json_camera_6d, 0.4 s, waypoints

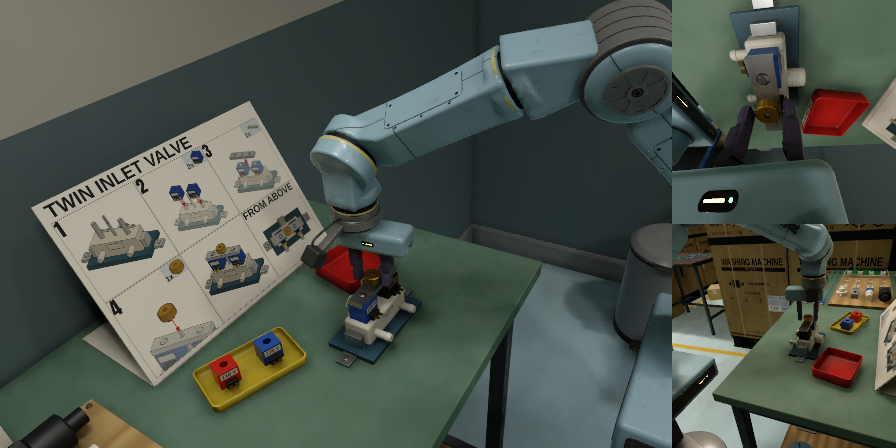R 38 70 821, 11 84 54, -89 -16 43, 34. Base. Camera 603, -11 -84 -53
{"arm": {"position": [0.038, 0.070, 0.821], "rotation": [-0.448, 0.523, -0.725, -0.888, -0.163, 0.431], "gripper": 0.034}, "base": [0.000, 0.000, 0.000]}

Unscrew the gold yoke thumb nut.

{"arm": {"position": [0.051, 0.064, 0.828], "rotation": [-0.987, 0.156, -0.050, -0.126, -0.527, 0.840], "gripper": 0.034}, "base": [0.000, 0.000, 0.000]}
